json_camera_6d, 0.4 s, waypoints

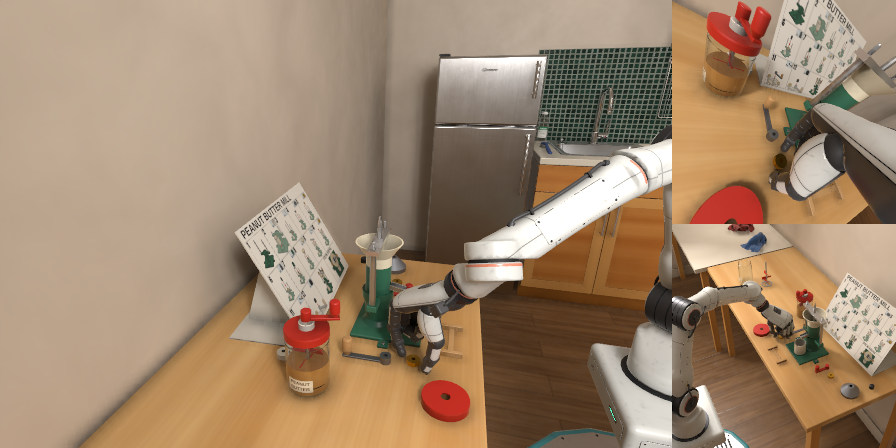R 158 271 850, 1 94 34, -62 -26 74, 24, tips 21 34 177, 21 98 178, 9 62 106, -14 57 94, -30 55 85. Base. Camera 568, -1 -94 -34
{"arm": {"position": [0.158, 0.271, 0.850], "rotation": [-0.782, 0.221, -0.583, -0.623, -0.263, 0.736], "gripper": 0.024, "thumb": [0.021, 0.034, 0.177], "index": [0.021, 0.098, 0.178], "middle": [0.009, 0.062, 0.106], "ring": [-0.014, 0.057, 0.094], "little": [-0.030, 0.055, 0.085]}, "base": [0.000, 0.000, 0.000]}

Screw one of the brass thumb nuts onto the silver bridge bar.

{"arm": {"position": [0.159, 0.271, 0.851], "rotation": [-0.782, 0.222, -0.582, -0.623, -0.263, 0.737], "gripper": 0.020, "thumb": [0.022, 0.039, 0.177], "index": [0.021, 0.094, 0.178], "middle": [0.009, 0.062, 0.106], "ring": [-0.015, 0.057, 0.094], "little": [-0.029, 0.055, 0.085]}, "base": [0.000, 0.000, 0.000]}
